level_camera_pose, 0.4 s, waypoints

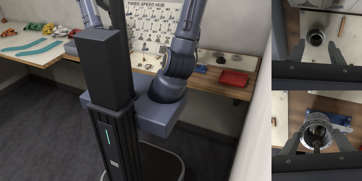R 251 545 1112, 0 100 0, 96 0 -27, 74. L -164 581 1374, 0 100 0, 86 0 -51, 50. Base. Camera 1501, -5 58 81, 100 9 0
R563636528500600500596500473074 L459645593500600500586500449050 B500500500

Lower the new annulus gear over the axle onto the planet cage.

R563635528500600501596500473085 L459651593500600500586500449050 B500500501
